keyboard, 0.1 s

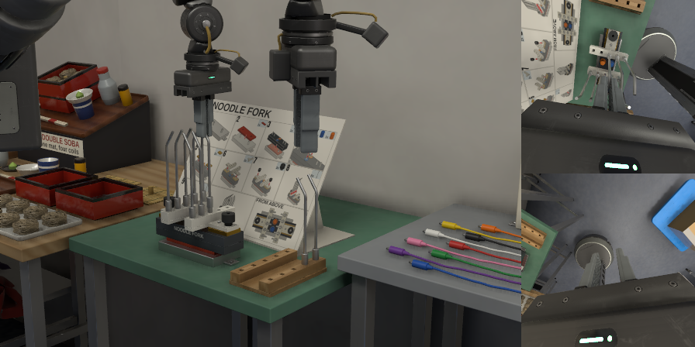R 57 197 968, -1 100 0, 17 0 -99, 28. L -111 288 1505, 0 100 0, -68 0 -73, 4. Base. Camera 549, 0 24 97, 100 0 0

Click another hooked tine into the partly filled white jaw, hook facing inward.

L> f3 x4
